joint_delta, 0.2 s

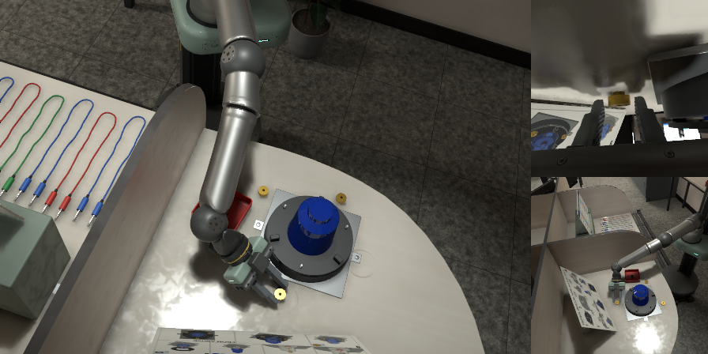R joints 0 82 -41 41 106 64 -100, 865 -37 22, 58 58 -57, -71 71 0, 34. Torso joints 437. Base. Camera 1218 -300 1169, -47 23 -85, 25 96 12

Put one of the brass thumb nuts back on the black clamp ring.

R501504502496500498499500 B500500500
